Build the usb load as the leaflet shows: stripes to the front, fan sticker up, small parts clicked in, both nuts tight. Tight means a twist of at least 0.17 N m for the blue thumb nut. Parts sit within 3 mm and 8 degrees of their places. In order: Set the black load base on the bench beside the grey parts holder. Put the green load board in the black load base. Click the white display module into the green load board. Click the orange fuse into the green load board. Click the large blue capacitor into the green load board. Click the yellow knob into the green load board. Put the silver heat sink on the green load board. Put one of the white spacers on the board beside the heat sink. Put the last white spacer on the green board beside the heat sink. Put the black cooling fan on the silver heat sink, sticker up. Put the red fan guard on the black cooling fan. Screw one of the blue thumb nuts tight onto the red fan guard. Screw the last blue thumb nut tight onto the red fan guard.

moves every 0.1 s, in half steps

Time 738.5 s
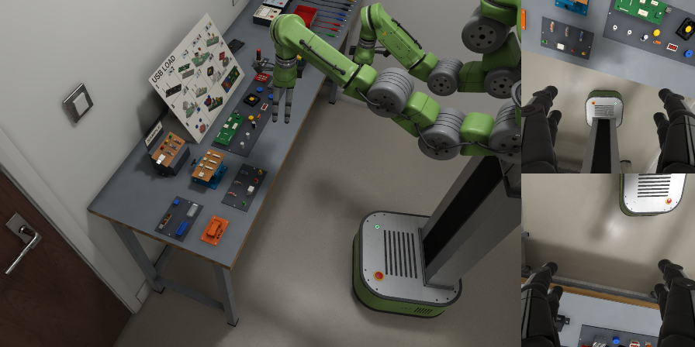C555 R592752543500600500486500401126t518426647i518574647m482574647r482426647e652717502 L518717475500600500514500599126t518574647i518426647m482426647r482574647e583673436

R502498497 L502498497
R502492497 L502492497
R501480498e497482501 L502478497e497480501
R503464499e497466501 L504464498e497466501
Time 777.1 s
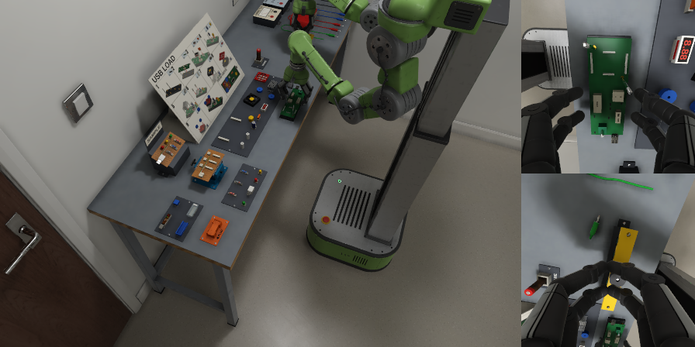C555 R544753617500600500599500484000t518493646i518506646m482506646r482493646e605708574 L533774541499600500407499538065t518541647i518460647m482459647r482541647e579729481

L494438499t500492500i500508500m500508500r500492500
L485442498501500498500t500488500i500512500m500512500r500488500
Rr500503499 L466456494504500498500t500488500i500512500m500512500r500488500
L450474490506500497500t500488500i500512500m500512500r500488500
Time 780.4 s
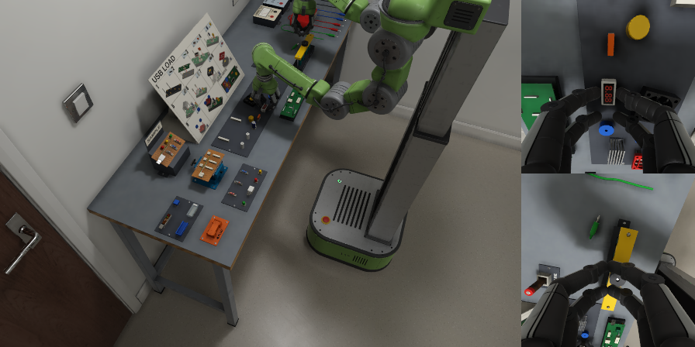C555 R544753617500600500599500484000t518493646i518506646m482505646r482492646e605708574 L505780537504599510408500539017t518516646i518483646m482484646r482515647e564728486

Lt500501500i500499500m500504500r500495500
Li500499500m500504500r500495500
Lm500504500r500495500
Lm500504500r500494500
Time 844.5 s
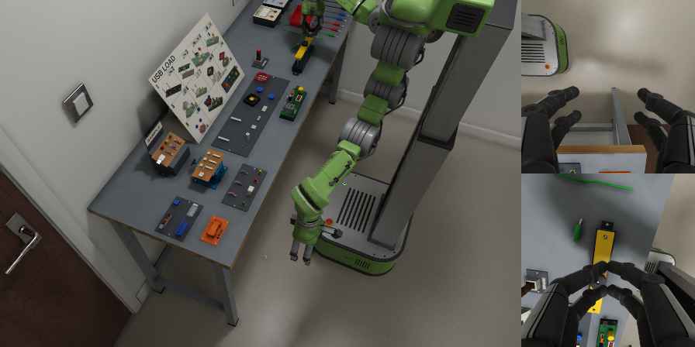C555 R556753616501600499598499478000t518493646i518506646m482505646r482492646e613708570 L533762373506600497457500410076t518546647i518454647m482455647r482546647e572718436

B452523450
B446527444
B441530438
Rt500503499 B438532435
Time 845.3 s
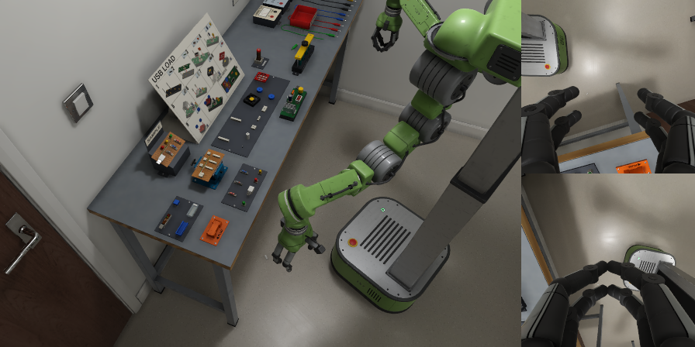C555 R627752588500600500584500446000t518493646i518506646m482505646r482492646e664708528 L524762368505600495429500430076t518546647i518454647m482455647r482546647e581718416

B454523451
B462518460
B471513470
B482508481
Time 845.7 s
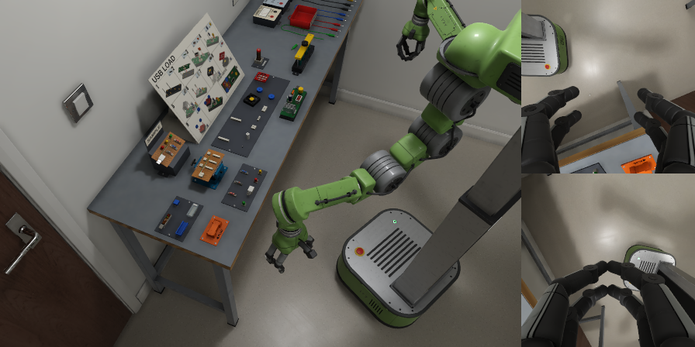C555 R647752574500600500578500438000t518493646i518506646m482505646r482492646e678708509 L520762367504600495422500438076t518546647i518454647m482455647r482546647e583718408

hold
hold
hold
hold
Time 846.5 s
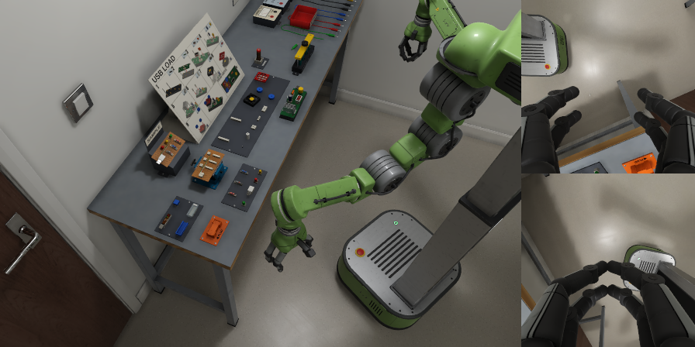C555 R648752574500600500578500437000t518493646i518506646m482505646r482492646e680708507 L520762367504600495421500438076t518546647i518454647m482455647r482546647e583718407

hold
Rt500502499
hold
R503500499 L503500499
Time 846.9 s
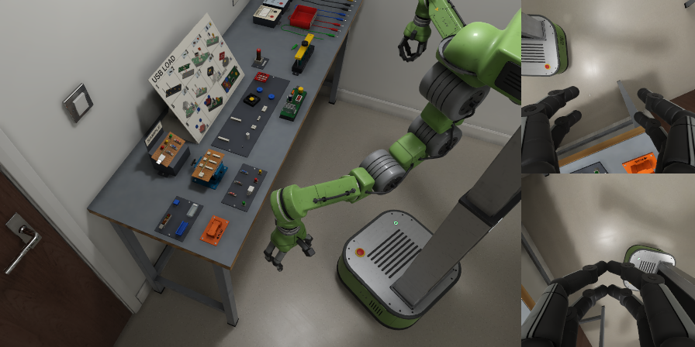C555 R647753575500600500578500437000t518493646i518506646m482505646r482492646e680708507 L520762368504600495421500438076t518546647i518454647m482455647r482546647e583718407

R504504498e500506500 L504506498e500506500
R504512498e500514500 L504512498e500514500
R503522499e500522500 L503518499e500522500
R502528501e499528502 L502524501e500528500
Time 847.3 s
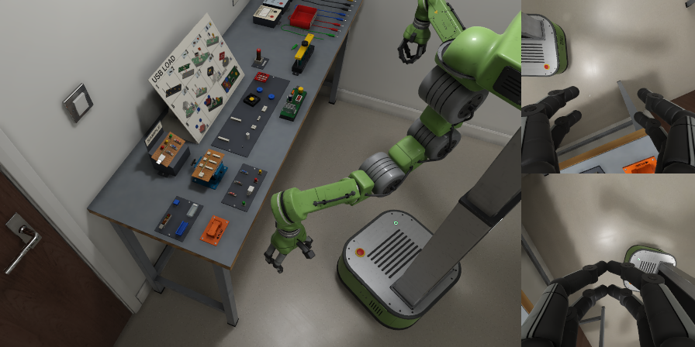C555 R648756575500600500578500437000t518493646i518506646m482505646r482492646e680710507 L520765367504600495421500438076t518546647i518454647m482455647r482546647e583721407

R502534501e500534500 L502532501e500534500
R503538499e500540500 L503540499e500540500
R503544499e500544500 L503546499e500544500
R503550499e500548500 L503550499e500548500
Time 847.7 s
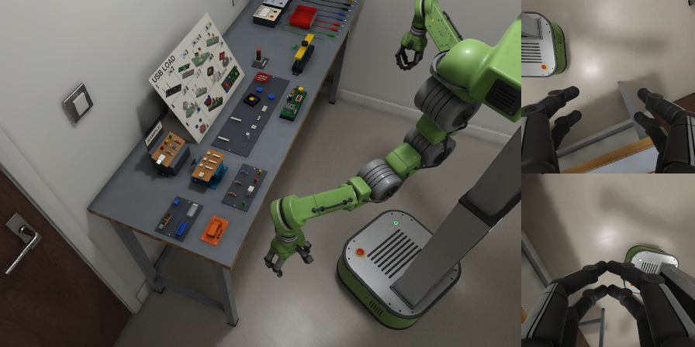C555 R648765575500600500578500437000t518493646i518506646m482505646r482492646e680718507 L520774368504600495421500438076t518546647i518454647m482455647r482546647e583729407

R503554499e500552500 L503552499e500550500
R503554499e501552498 L503552499e500552500
R503550499e500550500 L503548499e500550500
R503546499e500548500 L503544499e500548500
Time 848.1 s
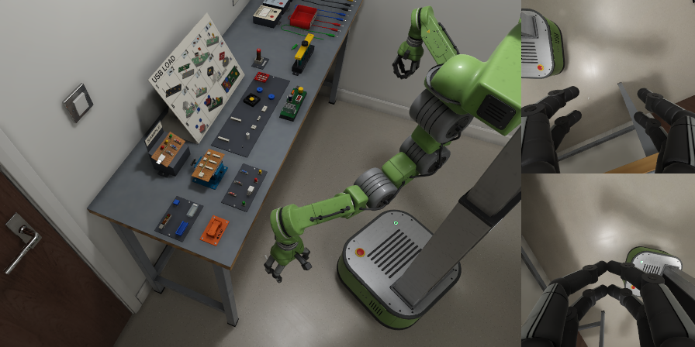C555 R648775575500600500578500437000t518493646i518506646m482505646r482492646e680729507 L520784368504600495421500438076t518546647i518454647m482455647r482546647e583739407

R503546499e500548500 L503546499e500548500
R503546499e500546500 L502546501e500548500
R501546498e500546500 L502546501e500546500
R501542498e500544500 L501542498e500544500
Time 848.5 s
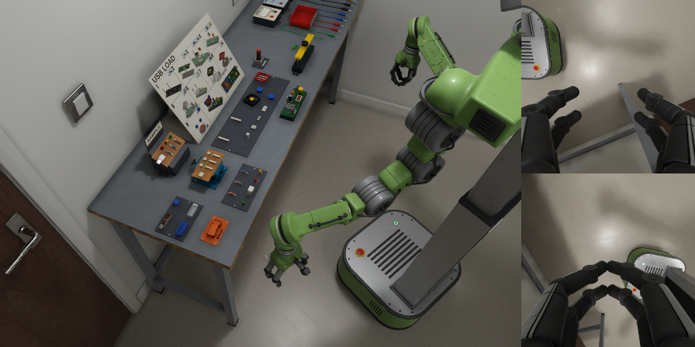C555 R647785575500600500578500437000t518493646i518506646m482505646r482492646e680739507 L520795368504600495421500439076t518546647i518454647m482455647r482546647e583749407

R503544499e500546500 L503544499e500544500
R503546499e500546500 L503544499e500546500
R503544499e500546500 L503544499e500546500
R503544499e500546500 L501544498e500546500
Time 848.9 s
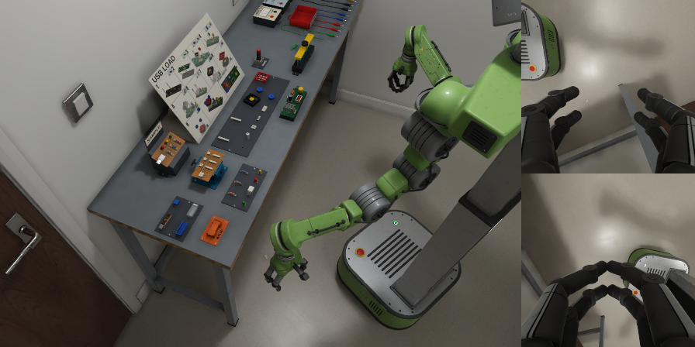C555 R648794575500600500578500437000t518493646i518506646m482505646r482492646e680748507 L520804368504600495421500438076t518546647i518454647m482455647r482546647e583758407

R503544499e500546500 L503544499e500546500
R503546499e500546500 L503546499e500548500
R502544501e500546500 L503544499e500546500
R503544499e500544500 L502542501e500544500
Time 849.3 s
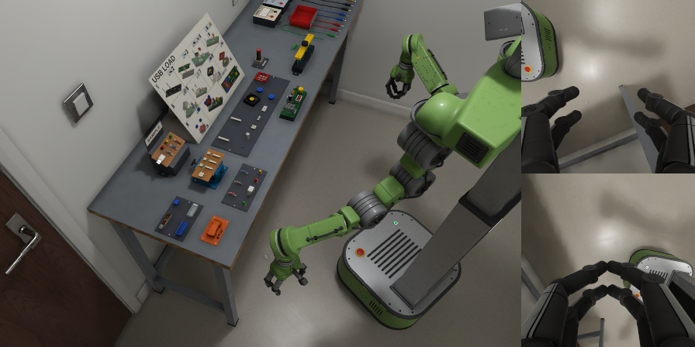C555 R648804575500600500578500437000t518493646i518506646m482505646r482492646e680757507 L520813367504600495421500438076t518546647i518454647m482455647r482546647e583768407

R503542499e500542500 L502540501e500542500
R503540499e500542500 L503540499e500542500
R501544498e500544500 L501542498e500544500
R501544498e500544500 L503542499e500544500
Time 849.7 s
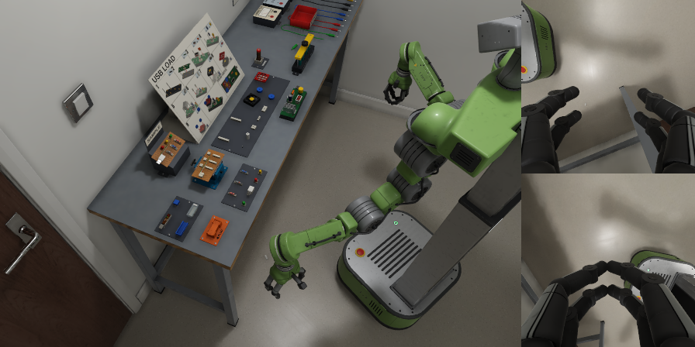C555 R648813574500600500578500437000t518493646i518506646m482505646r482492646e680766507 L520822368504600495421500438076t518546647i518454647m482455647r482546647e583776407

R503542499e500544500 L503542499e500544500
R502542501e500544500 L503542499e500544500
R502542501e500544500 L501542498e500544500
R501544498e500544500 L500542500e500544500
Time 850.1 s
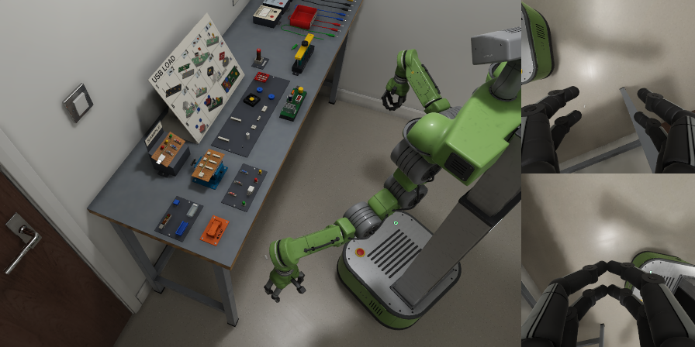C555 R648822575500600500578500437000t518493646i518506646m482505646r482492646e680775507 L520831367504600495421500438076t518546647i518454647m482455647r482546647e583785407

R503544499e500544500 L502542501e500544500
R503544499e500544500 L502544501e500544500
R502542501e500544500 L503542499e500544500
R503542499t500503499e500544500 L503540499e500542500
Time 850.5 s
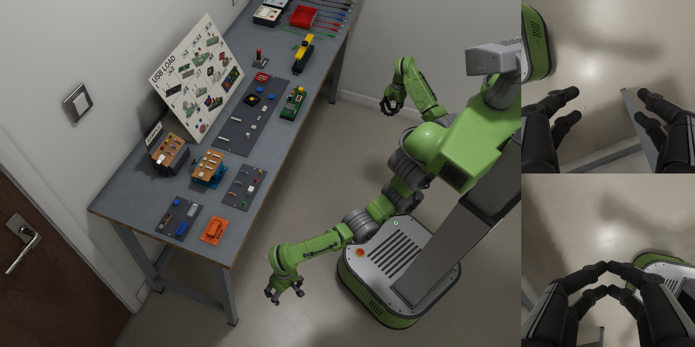C555 R648831575500600500578500437000t518493646i518506646m482505646r482492646e680784507 L520840368504600495421500438076t518546647i518454647m482455647r482546647e583794407

R501540498e500542500 L503538499e500542500
R503540499e500542500 L503540499e500542500
R502542501e500542500 L501542498e500542500
R502542501e500540500 L501540498e500540500
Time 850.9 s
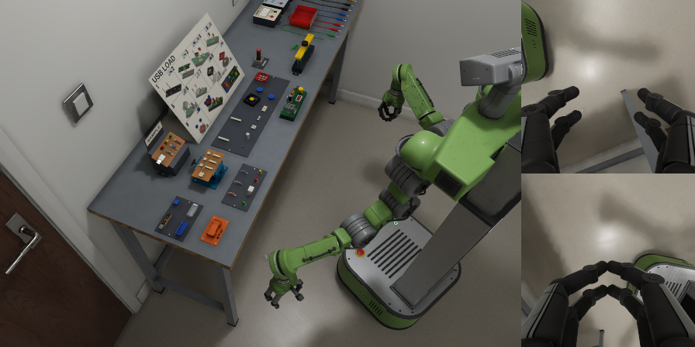C555 R648838575500600500578500437000t518493646i518506646m482505646r482492646e680793507 L520848368504600495421500438076t518546647i518454647m482455647r482546647e583803407

R501538498e500538500 L500536500e500538500
R501536498e500538500 L502536501e500538500
R503536499e500538500 L502536501e500540500
R503536499e500538500 L503536499e500540500
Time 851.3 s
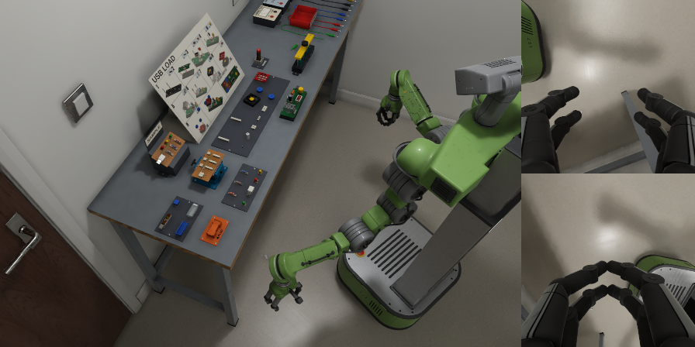C555 R648847575500600500578500437000t518493646i518506646m482505646r482492646e680801507 L520856368504600495421500438076t518546647i518454647m482455647r482546647e583811407

R503534499e500536500 L501532498e500536500
R500526500e499532502 L501526498e499532497
R500518500t500502499e499526502 L503518499e497524501
R502512501e499516502 L503512499e499516502
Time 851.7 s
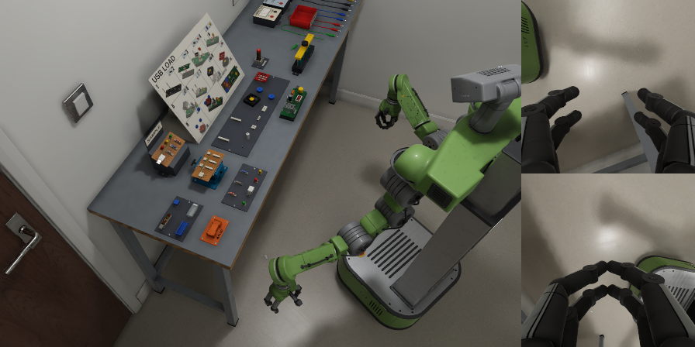C555 R647852575500600500578500437000t518493646i518506646m482505646r482492646e680807507 L520862368504600495421500439076t518546647i518454647m482455647r482546647e583817407

R503506499
Re500502500 Le497502501
hold
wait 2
R502502501 L502502501
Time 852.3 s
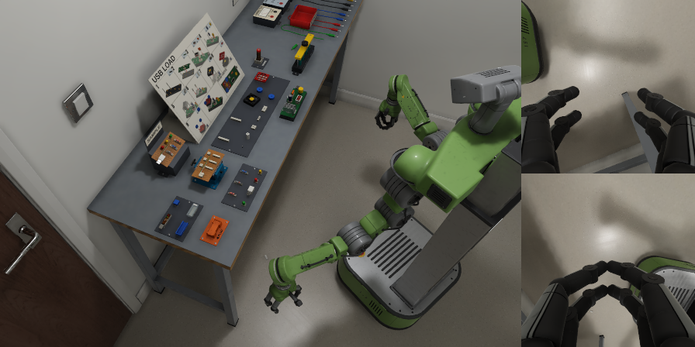C555 R648853575500600500578500437000t518493646i518506646m482505646r482492646e680808507 L520862367504600495421500438076t518546647i518454647m482455647r482546647e582818407

R502506501e502506501 L502506501e499506502
R503514499e500512500 L502512501e499514502
R501522498e500522500 L501520498e498522499
R501528498e500528500 L501526498e498528499
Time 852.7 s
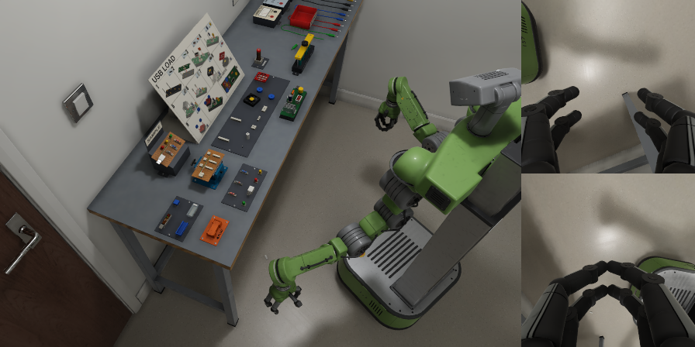C555 R648855575500600500578500437000t518493646i518506646m482505646r482492646e680811507 L520865368504600495421500439076t518546647i518454647m482455647r482546647e582821407

R500534500e500532500 L501534498e500532500
R502542501e501536498 L502540501e502536501
R503542499e501538498 L502542501e502538501
R503538499e501538498 L503538499e502536501
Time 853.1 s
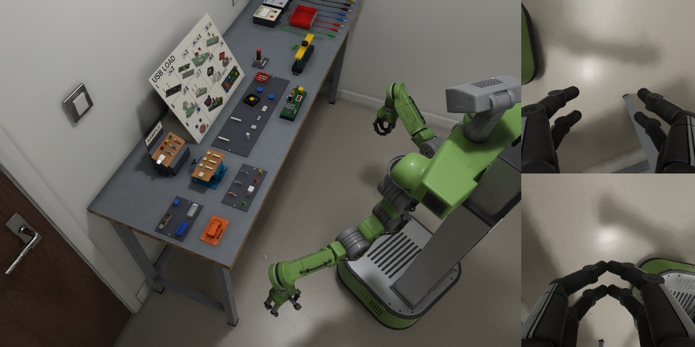C555 R648864575500600500578500437000t518493646i518506646m482505646r482492646e680818507 L520874368504600495421500438076t518546647i518454647m482455647r482546647e583828407

R501534498e500536500 L501534498e500534500
R500532500e500536500 L501532498e500534500
R500532500e500534500 L500530500e500534500
R502532501e500534500 L502530501e500534500
